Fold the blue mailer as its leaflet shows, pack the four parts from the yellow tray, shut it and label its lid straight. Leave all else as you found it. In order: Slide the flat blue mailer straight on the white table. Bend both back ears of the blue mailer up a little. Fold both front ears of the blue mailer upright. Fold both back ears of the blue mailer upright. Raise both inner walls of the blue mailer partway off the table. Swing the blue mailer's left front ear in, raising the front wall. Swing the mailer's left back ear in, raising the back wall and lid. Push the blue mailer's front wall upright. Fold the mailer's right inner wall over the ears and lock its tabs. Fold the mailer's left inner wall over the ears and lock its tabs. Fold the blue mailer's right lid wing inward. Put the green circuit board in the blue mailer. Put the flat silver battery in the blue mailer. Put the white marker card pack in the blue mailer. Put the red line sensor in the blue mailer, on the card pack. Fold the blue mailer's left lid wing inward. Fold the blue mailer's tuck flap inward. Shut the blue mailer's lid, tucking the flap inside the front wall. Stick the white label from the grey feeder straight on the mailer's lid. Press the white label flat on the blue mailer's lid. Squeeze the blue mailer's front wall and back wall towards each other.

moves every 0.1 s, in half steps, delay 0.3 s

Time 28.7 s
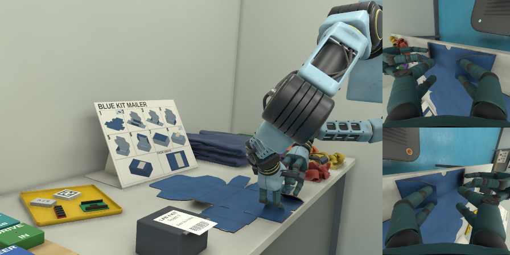C508 R580585536463571440463429440045t519467632i519528631m481528631r481468632e677536568 L567585514538571560463571440043t518532632i519472631m481472631r481533632e546516411

Rt500503499r500501500
Lr500498500
hold
Rt499501500 Lr500500501
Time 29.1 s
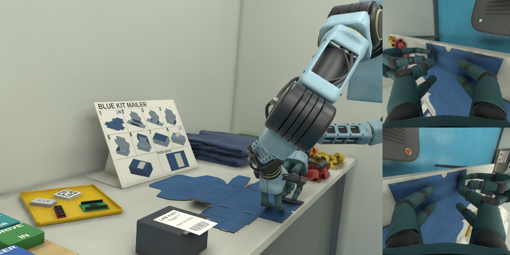C508 R579587534462571440463429440042t519470632i519528631m481528631r481471631e676537567 L568587516538571560462571440039t518528631i519472631m481472631r481529631e547518412

L500500500r500501500
hold
hold
Rt501499500
hold
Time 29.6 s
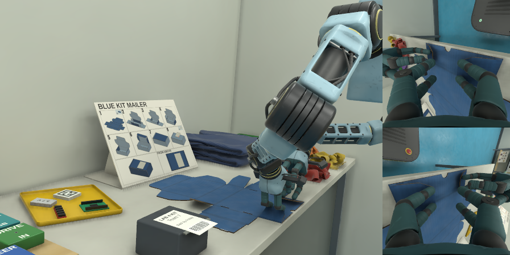C508 R579587534462571440463429440040t518472631i519528631m481528631r481472631e676537567 L568587516538571560462571440039t518528631i519472631m481472631r481527631e547518412

hold
R514464521e518492510 L488464478
R528430544 L472430454
R547416571 L458416426
R555432586 L447432415
R546464604 L428466413
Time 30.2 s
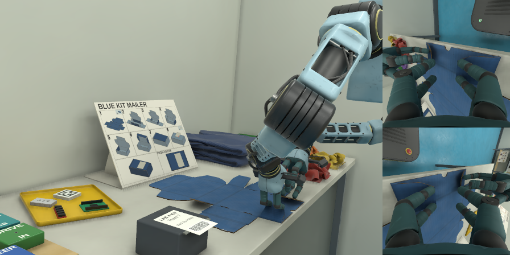C508 R580584536462571440463429440040t519472631i519528631m481528631r481472631e676536567 L567584514537571560462571440039t518528631i519472631m481472631r481527631e546517412

R531494618 L409494422
R512518627 L391518438
R498530629 L382530447
R490534629 L380536453
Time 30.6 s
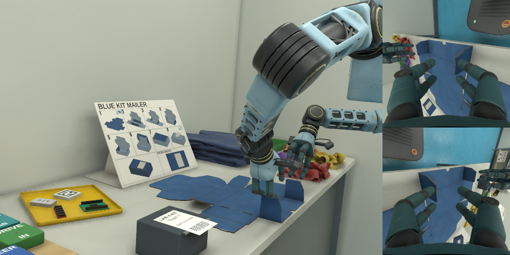C508 R588574551462571440463429440041t519472631i519528631m481528631r481472631e684530575 L557574500537571560462570440039t518528631i519472631m481472631r481528631e538495404

R486536628 L380536455
R487536626 L382536456
R489534618 L389534458
R493524584 L423524470
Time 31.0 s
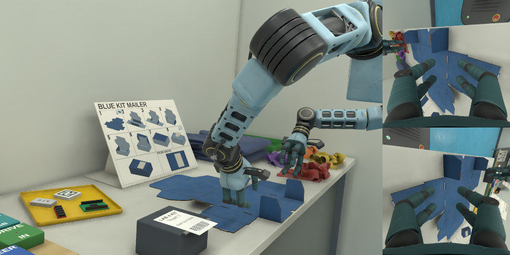C508 R588579573462570439463429440041t519472631i519528631m481528631r481472631e681527580 L537579491538571560462571440039t518528631i519472631m481472631r481528631e537490403

R497512543 L461514484
hold
hold
hold
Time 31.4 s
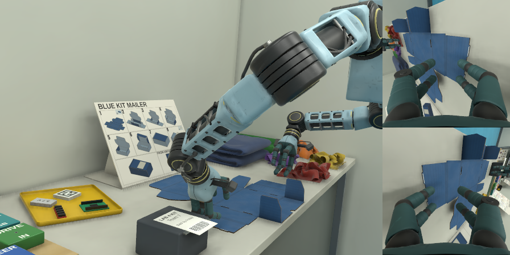C508 R586584591462570439463428441041t519472631i519528631m481528631r481472631e671527585 L519584485538570560463571441039t518528631i519472631m481472631r481528631e538498405

R467500492513500491500 L494498534485500508500
R431498485528500483500 L485498569472500517500
R401496480539500476500 L476494599461500524500
R393494480541500475500 L472494604460500528500
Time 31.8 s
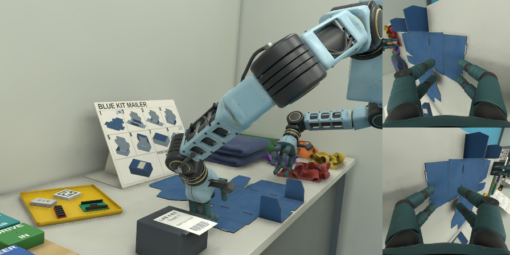C508 R586584592462571440463429440041t519472631i519528631m481528631r481472631e670527585 L519584484538571560462571440039t518528631i519472631m481472631r481528631e538499405

R393494480543500475500 L472494604458500529500
R396500479543502475500 L475502601458498529500
R407522476543502475500 L479522596458498529500
R420544474541500477500 L486544586460498528500
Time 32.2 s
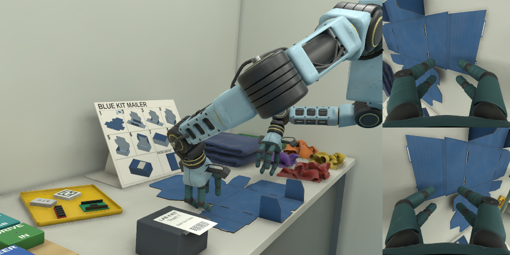C508 R570585589473586456455449427041t519472631i519528631m481528631r481472631e659527587 L515585500528586543454551427040t518528631i519472631m481472631r481528631e535505413

R444548479532500483500 L495548563470500522500
R467538484522500488500 L503538539479500514500
R482520482515500492500 L511522524486500510500
R489510476512500493500 L517512520489500509500
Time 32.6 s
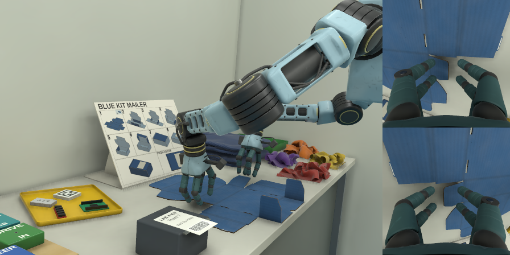C508 R554589586487597478449474418041t519472631i519528631m481528631r481472631e639526584 L511589515514597521449525418040t518528631i519472631m481472631r481528631e530515432

R489498476517500491500 L517500520484500512500
R490490478522500488500 L515490519479500514500
R491480481522500488500 L513480519479500513500
R491476481517500491500 L513474519484500510500
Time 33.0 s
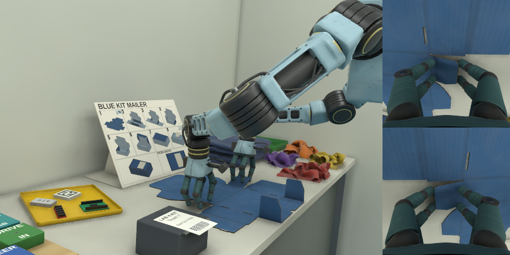C508 R551593583492599488448485416041t519472631i519528631m481528631r481472631e630525580 L512593520508599512448514416040t518528631i519472631m481472631r481528631e531519442

R490472478 L516472522
R487472475502500499500 L518472524
R487472475493500504500 L518472524505500497500
R487472475485500508500 L518472524513500491500t501500501
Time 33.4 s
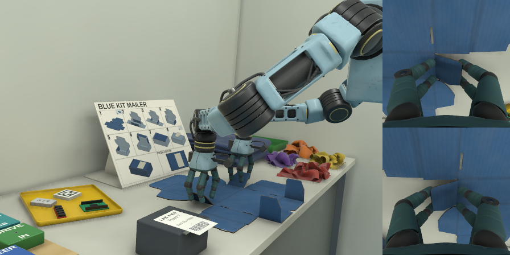C508 R549590580499600499447499415041t519471631i519528631m481528631r481472631e626524578 L514590523501600501447501415040t518528631i519472631m481472631r481528631e530520449

R489472476474500515500t499501500 L516472522524500484500
R489472474467500519500 L518472522534500479500
R489476474461500524500t499501501 L518476522539500476500t500499500
R487478475461500526500t500501501 L518478524541500477500r500499501
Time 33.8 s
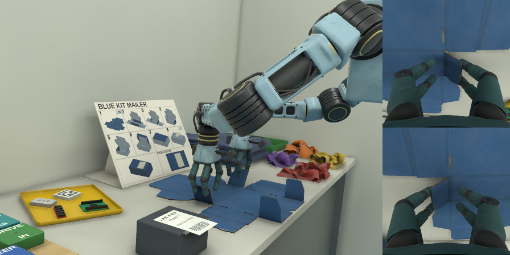C508 R546586576497600495447494415041t519471631i519528631m481528631r481471631e624523577 L516586527503600505447506415040t519529631i519472631m481472631r481528631e530519451

R487484475461500526500 L518484524541500475500
R486488477461500526500 L517490526541500475500t500498499
R487496475459500525500 L518496524541500475500r500498500
R487502475459500525500 L518502524541500475500
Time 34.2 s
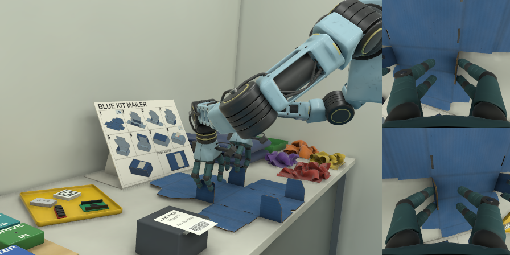C508 R543582571483595474450469419041t518472632i519528631m481528631r481471631e628525578 L519582532516595526450531419040t519529632i519472631m481472631r481529631e531520445

R487510475459500525500t501502499 L518510524539500474500t499499500r500498499
R487518475461500524500 L517518526539500476500t500501500
R485530473471500518500 L517528526528500483500
R487536473484500512500 L518536524517498491500t500501500
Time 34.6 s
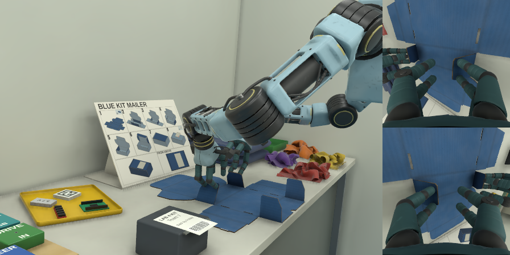C508 R540581566470583452456444430041t518472632i519528631m481528631r481472631e631528577 L522581537530583547456556430039t519527631i519472631m481472631r481528632e533522441

R492528479t500499500 L513528519
R497516489 L510516509
Lr500501500
hold
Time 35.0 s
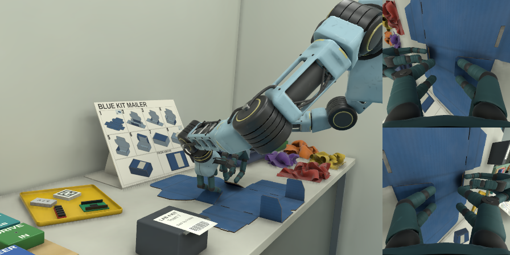C508 R537586561463571440463429440039t519473631i519528631m481528631r481472631e630529573 L525586541537571559462570439040t519528631i519472631m481472631r481527631e538526442

hold
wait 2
R516462522 L488462478
R530428545 L474430454
R547414571 L458416426e473454431
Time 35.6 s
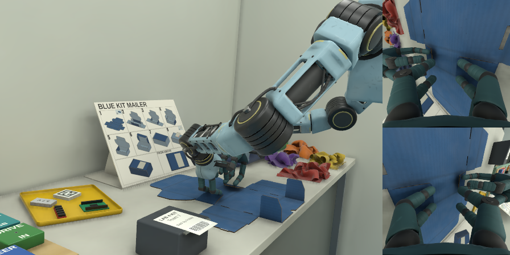C508 R537587561462571440463429440040t519473631i519528631m481528631r481472631e629529572 L526587542537571560463570440039t519528631i519472631m481472631r481527631e539527443

R560430585 L452430410e478452427
R578464587 L457462393e490454422
R595494581 L472492381
R610518565 L490516374
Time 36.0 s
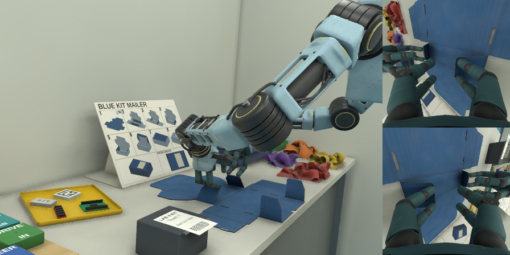C508 R541578567462571441463430439040t519472631i519528631m481528631r481472631e634529576 L522579536537571560463570439039t519528631i519472631m481472631r481528631e536523436

R620530553 L505528372
R624536546 L514534371
R623538544498500499500 L516536371
R620538545 L516538373
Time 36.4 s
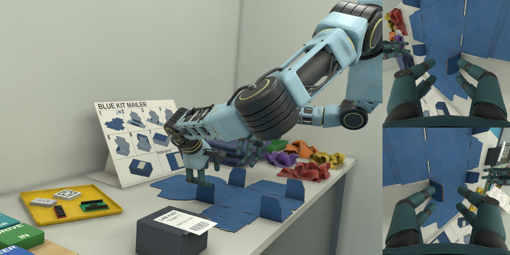C508 R555575581462571441463430440040t519472631i519528631m481528631r481472631e646529582 L516575517537571560463570440039t519528631i519472631m481472631r481528631e536515422

R615536541 L514536379
R581524529 L511524416
R543512515 L507512456
hold
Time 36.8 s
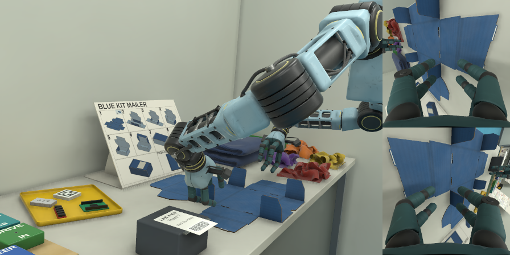C508 R576581588462570440463429440040t519472631i519528631m481528631r481472631e662530583 L518581495537571560463571440039t519528631i519472631m481472631r481528631e540507409

hold
L500500500
hold
hold
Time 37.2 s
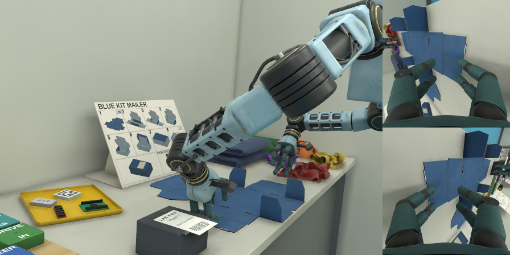C508 R586584592462570440463429440040t519472631i519528631m481528631r481472631e669529583 L519584484537571560463571440039t519528631i519472631m481472631r481528631e542503404

R503520497 L505520504
R503540497 L508538509
R501546496 L509544511
R499532496 L509532511
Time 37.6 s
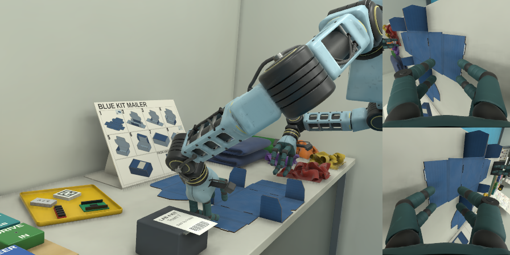C508 R586584592462570440463429440040t519472631i519528631m481528631r481472631e669529584 L519584484537571560463570440039t519528631i519472631m481472631r481528631e542503404

R495516488 L511516512500500500500
R495506484 L512506514
R494502486
R497498491 L508498509
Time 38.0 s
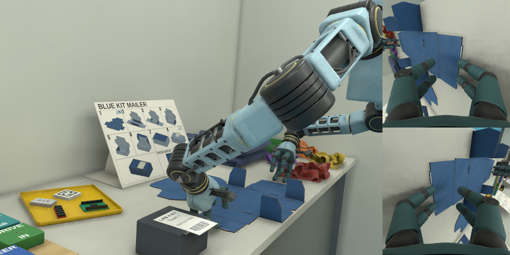C508 R586591592462570440463429440040t519472631i519528631m481528631r481472631e666530582 L520591486538571560463571440039t519528631i519472631m481472631r481528631e544509407

R498492493 L506490506
R498480493 L506480506
R498470493r500505500 L506470506
R499462491t499501500 L508464507t500497500r500497500e489472488
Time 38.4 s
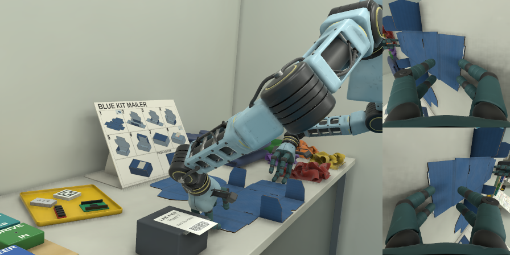C508 R585591590462571441462430440040t519472631i519528631m481528631r481469631e666530582 L521591487537571560462570439041t518529631i519472631m481472631r481529631e544510408

R497462489r500508500 L510460507t501496500r500496500
R496462486r500509500 L512462510r500495500
R494462486r500511500 L510462514t501495500
R493462481r500513499 L511460518t501495500r500495500
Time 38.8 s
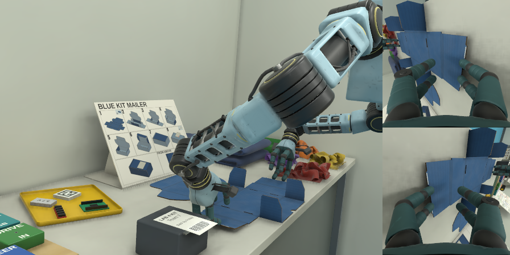C508 R584587590462571441462430440041t519471631i519528631m481528631r481467631e668530582 L521587488537572559462570439042t518531631i519472631m481472631r481531631e543507406

R489460476r500513499 L516460522t501495500r500495500
R487460473r500503499 L518460524t500498500r500498500
R485462473r500497500 L519464527t499502500r500501500
R484468470r500495500 L520468529
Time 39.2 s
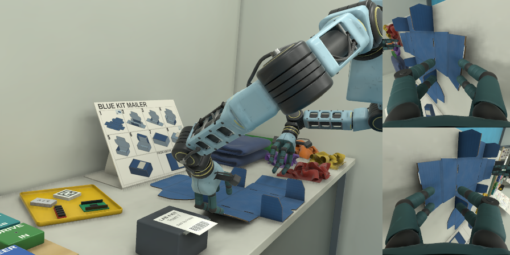C508 R583581588462571441462430440041t518472631i519528631m481528631r481472632e670529583 L522581490537571559462570439039t519528631i519472631m481472631r481528631e541502404

R483474468 L522474532r500502500
R479480464 L523478534
R479486464 L523484534
R478490462 L525488535
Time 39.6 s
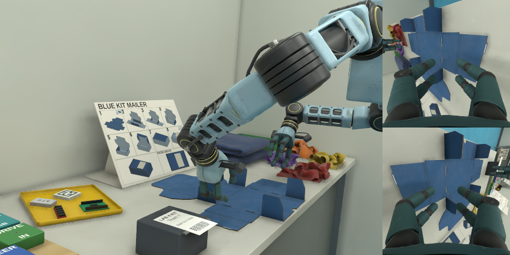C508 R581575583462571440463429440041t518472631i519528631m481528631r481474631e670529583 L525575494537571560463570440039t518527631i519472631m481472631r481527631e539499404

R480496463 L524494537
R480502463 L524502537
R484516470 L522516530
R488528478 L516528522
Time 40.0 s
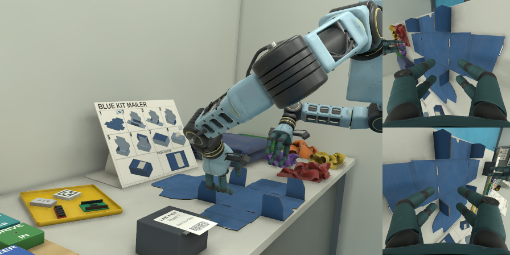C508 R577572577462571440463429440041t518472631i519528631m481528631r481472631e669530582 L529572500537571560463570440039t518528631i519472631m481472631r481528631e539500405

R496538493 L508538507
R505540504502500501500 L499540496499500502500
R512540516512500493500 L491540483487500509500
R517538520523500486500 L488538478476500516500
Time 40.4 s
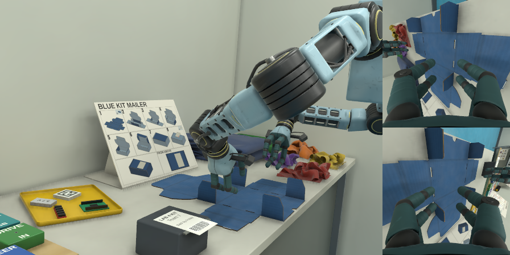C508 R574574572462571440463429440041t518472631i519528631m481528631r481472631e667532580 L532574506538571560463571440039t518528631i519472631m481472631r481528631e540506408

R514526517523500486500 L491526481479500514500
hold
R503502503
hold
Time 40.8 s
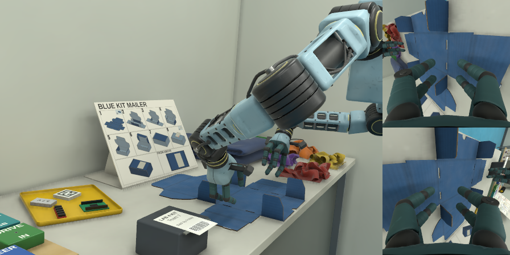C508 R575581574465575444461433436041t518472631i519528631m481528631r481472631e666532580 L531581504535575556460566436039t518528631i519472631m481472631r481528631e540508409

hold
hold
hold
hold
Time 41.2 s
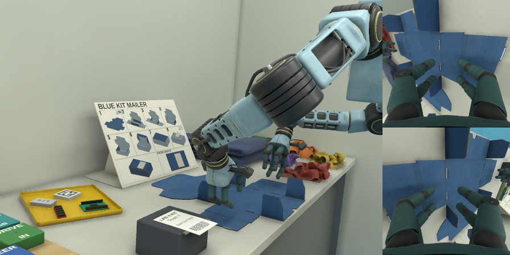C508 R576583575468579448458439433041t518472631i519528631m481528631r481472631e666532580 L530583503532579552458561433039t518528631i519472631m481472631r481528631e540508409

L502498501
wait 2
R518502529495500503500 L483504466507500496500
R534506559490500505500 L465512435513498491500
R546510581487500509500 L454532417518498489500
R548512584486498510500 L459546429517498491500
R544528574487498509500 L474546454
R538542562490498505500 L488536478505500497500
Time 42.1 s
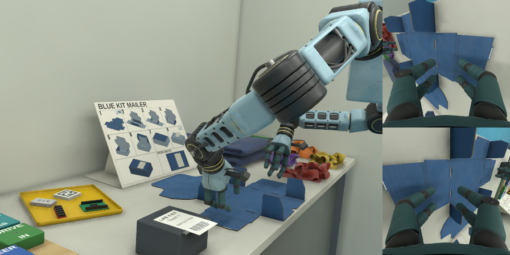C508 R579583581466577446459436435041t518472631i519528631m481528631r481472631e667531581 L527584496534576555460565435039t518528631i519472631m481472631r481528631e540506408

R524544539495500503500 L498520493
R513534521
R505520506
hold
